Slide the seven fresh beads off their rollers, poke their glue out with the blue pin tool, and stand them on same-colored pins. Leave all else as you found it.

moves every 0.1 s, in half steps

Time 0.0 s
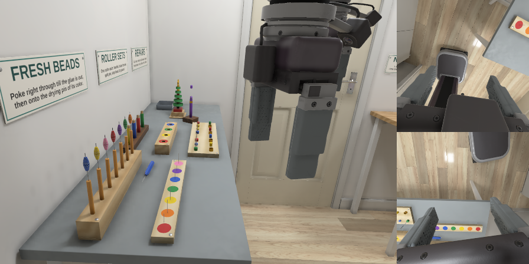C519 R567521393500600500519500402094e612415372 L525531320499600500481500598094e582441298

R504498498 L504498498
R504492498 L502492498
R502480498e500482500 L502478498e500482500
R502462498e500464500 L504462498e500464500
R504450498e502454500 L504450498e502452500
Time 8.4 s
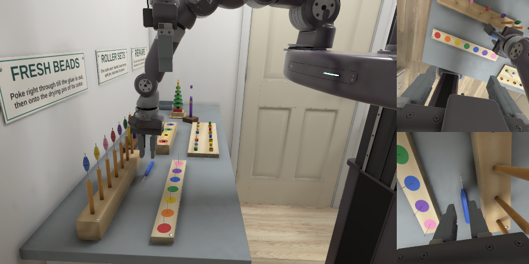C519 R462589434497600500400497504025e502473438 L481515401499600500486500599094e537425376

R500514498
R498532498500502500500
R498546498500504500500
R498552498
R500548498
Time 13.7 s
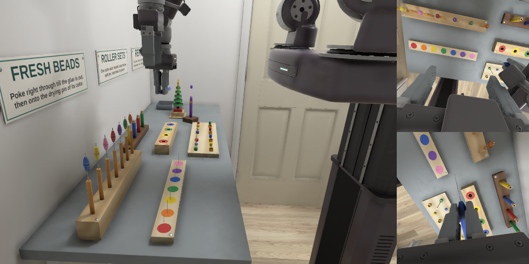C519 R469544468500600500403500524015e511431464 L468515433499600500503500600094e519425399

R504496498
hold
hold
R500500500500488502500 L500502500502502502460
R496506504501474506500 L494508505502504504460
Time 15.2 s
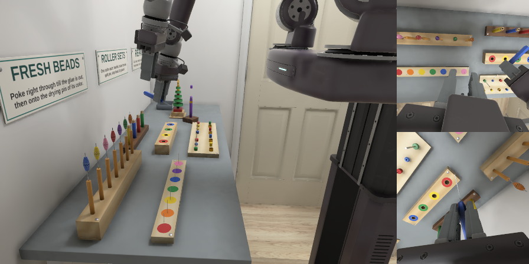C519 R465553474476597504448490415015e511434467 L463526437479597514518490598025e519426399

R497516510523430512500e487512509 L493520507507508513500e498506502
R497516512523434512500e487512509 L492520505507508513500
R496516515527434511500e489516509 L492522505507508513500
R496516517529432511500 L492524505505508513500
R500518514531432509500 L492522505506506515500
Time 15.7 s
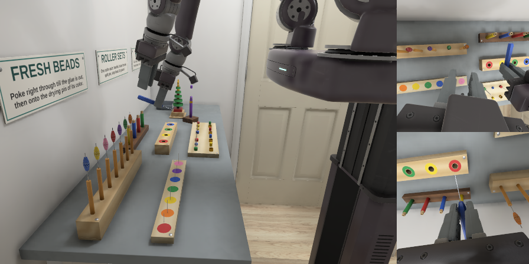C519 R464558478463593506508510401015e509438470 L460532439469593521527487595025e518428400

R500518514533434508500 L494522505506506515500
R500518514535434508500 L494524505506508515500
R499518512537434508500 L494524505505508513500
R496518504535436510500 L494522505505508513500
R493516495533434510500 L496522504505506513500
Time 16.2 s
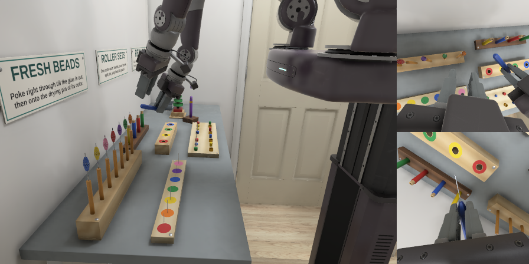C519 R463563481451587509559540430015e507445473 L458539441459587528535486593025e516433402

R492514483530432513500 L496522502505506513500
R493512473526432515500 L496522502504506514500
R493510469526432517500 L496520502504506514500
R494510466526432519500 L496522500504504514500
R494510462526434521500 L496522500504504514500
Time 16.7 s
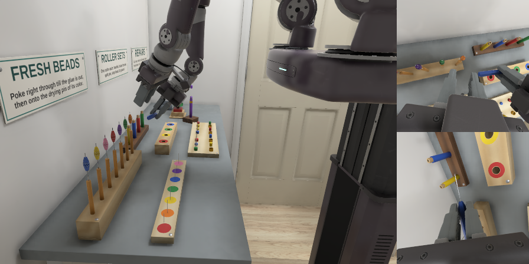C519 R460567475438578496578561488015e506453475 L456545442451580533541488590025e513438404

R498508460527434523500 L496522500504506514500
R500506462529436527500 L496522500504506514500
R502506462529438529500 L496524500504504516500
R504506461530440531500 L498524500504504516500
R506504463532442535500 L498526498502506514500
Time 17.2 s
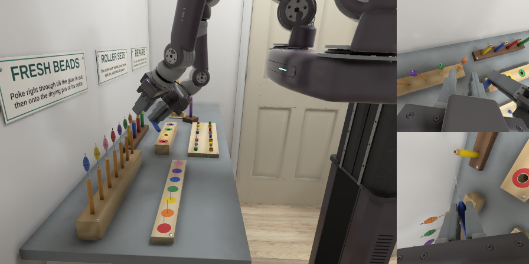C519 R460569465428566476551573546015e506462478 L454552443443573538547491588025e511446406

R508504465532444539500 L498524498502506514500
R510504465532446539500 L498526498504504516500
R510504463532450539500 L498526500504504516500
R504506465530456539500 L496522500502504514500
R488510463521468530500 L492516501501504510500
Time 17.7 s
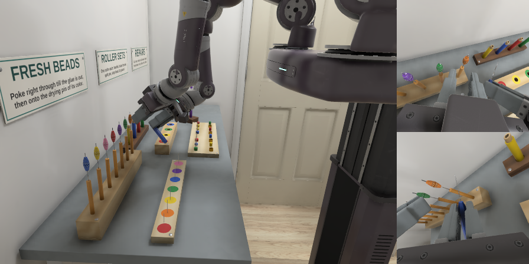C519 R461571456423549458497562579015e507473481 L453559444435564542551496586025e508456408

R472512465512482517500 L486508504
R466510469507492507500 L484502504
R472508479 L490500501
R485504488 L496498498
hold
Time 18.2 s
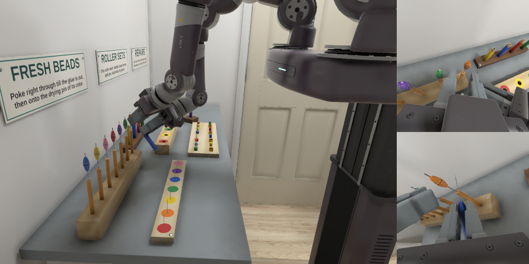C519 R454574450423545455485556581015e505479476 L450561445435563543552497585025e507459407

hold
hold
hold
hold
L502496498
L504496498
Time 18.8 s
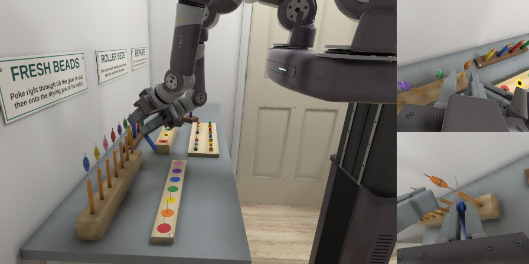C519 R454574450423545455485556581015e505479475 L450560444435563542552497585025e507459407

L504496498
L504496498500500502500
L502498498
hold
L498498500
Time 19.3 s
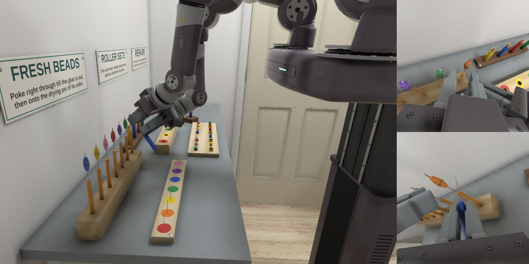C519 R454574450423545455485556581015e505479475 L450560444434562542552497585025e507459407

R498498500 L494496503
R492498503 L489498507
R482498504502500500500 L479498512
R476498501 L476498517
R474498497 L475498515500498500500
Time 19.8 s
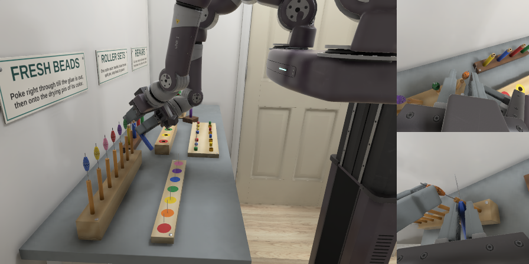C519 R450574450424546455486556582015e504479475 L445560448434562542552497585025e507461408

R477498494 L481498510
R487498493 L489496507
R493498495 L494496503
L500498500
hold
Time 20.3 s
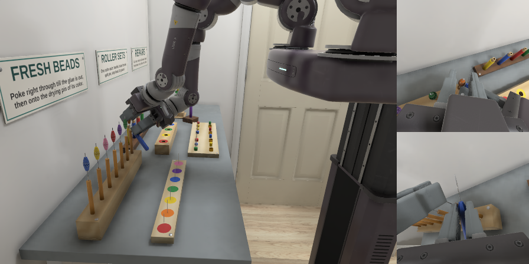C519 R447574450423546455486556582015e503479474 L442560450434562542552497586025e506462408

hold
L502498498500500500475
L502498498
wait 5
R498498496
L502496498
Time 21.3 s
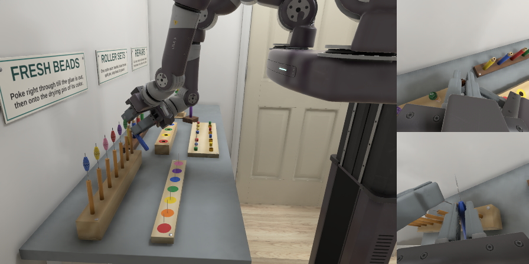C519 R447574450423546455486556582015e503479474 L442560449434562542551497586011e506462408

L502490498
L502476498
L500466498
L500460498
L500458498
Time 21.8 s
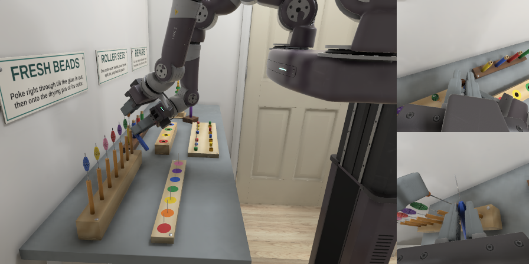C519 R447574450423546455486556582015e503479474 L442553449434562542551497586011e507457407

L500460498
L500466498
L500480498
hold
hold
R514498496 L510496497
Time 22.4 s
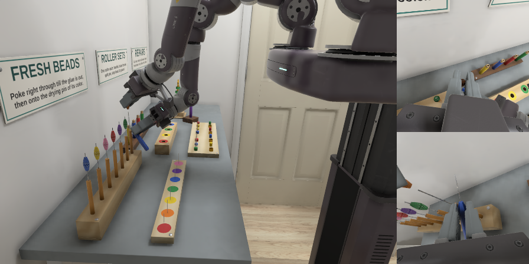C519 R447574450423546455486556582015e503479474 L442548449434562542552497586011e508452406

R532498497 L522494496
R554498494500502502500 L535492490498502500500
R565494485499502506500 L544490483496502500500
R555494454500504514500 L544492463490506499500
R534494424500508522500 L536496444483508496500
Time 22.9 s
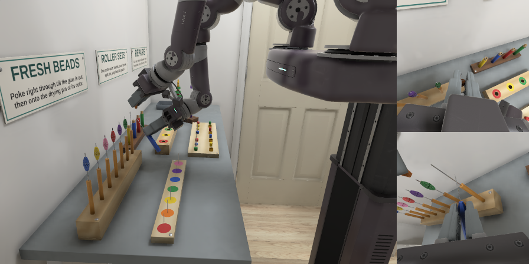C519 R459574446421542456485555582015e506480472 L450547446435564541553500585011e511446406

R522494405501510526500 L530500428481510494500
R519492399501510528500 L530502422479510494500
R519492399501510528500 L532502424477510496500
R519492399501512528500 L534502426475510497500
R521492401501512528500 L534502426477510494500
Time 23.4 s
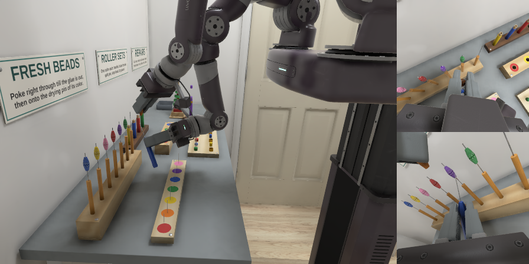C519 R464572420409522465480550584015e511491440 L458547427441573534561514578011e511439398

R521492399499510528500 L532500424477510494500
R519492399499510528500 L532502422477510494500
R520490403501510528500 L530504426477510494500
R518490422500510522500 L525508437481508496500
R514492444500508516500 L519512452486506498500
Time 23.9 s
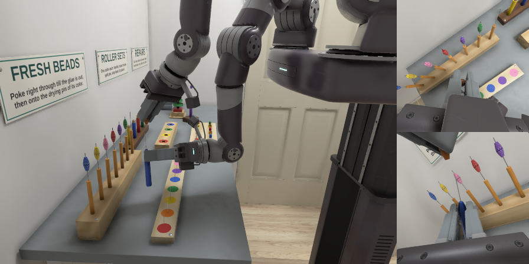C519 R469570396404499474476545586015e527502414 L466548408447581524569525568011e510434389

R507494473 L511514471
R503494494 L505512487
L502506498498500500500
hold
hold
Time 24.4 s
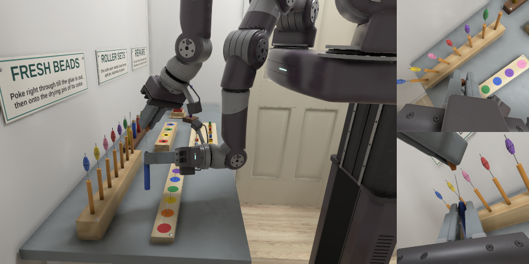C519 R470569392403496475476544587015e530503411 L467551404448582522570527566011e509435388

hold
hold
hold
R500500502
R500500504 L502500504
hold
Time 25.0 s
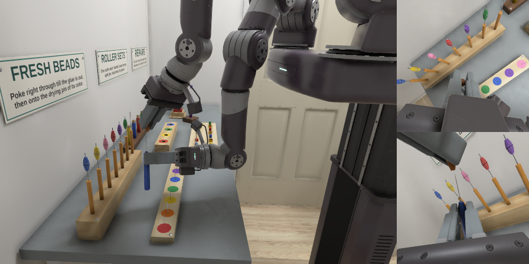C519 R469570392403496475476544587015e530504411 L467551404448582522570527566011e509435388

hold
hold
L500498500
L496500498
hold
L498500500502498498500
